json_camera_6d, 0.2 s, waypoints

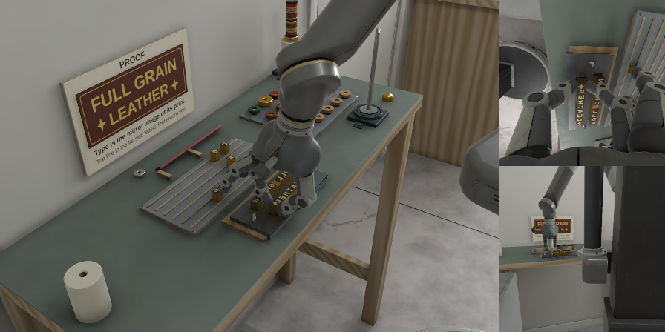R 48 65 933, -14 74 66, -81 -47 36, 11, tips 0 -19 175, 30 95 176, 0 15 178, -30 95 176. Base. Camera 631, -3 -82 -57
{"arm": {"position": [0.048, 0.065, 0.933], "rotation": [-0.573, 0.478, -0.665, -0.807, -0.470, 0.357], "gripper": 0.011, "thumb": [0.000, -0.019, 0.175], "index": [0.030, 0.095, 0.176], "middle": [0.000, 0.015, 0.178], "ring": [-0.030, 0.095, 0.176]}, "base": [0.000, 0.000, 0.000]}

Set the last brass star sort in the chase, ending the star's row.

{"arm": {"position": [0.049, 0.066, 0.933], "rotation": [-0.573, 0.480, -0.664, -0.808, -0.464, 0.363], "gripper": 0.000, "thumb": [0.000, -0.011, 0.173], "index": [0.030, 0.095, 0.176], "middle": [0.000, 0.001, 0.172], "ring": [-0.030, 0.094, 0.176]}, "base": [0.000, 0.000, 0.000]}
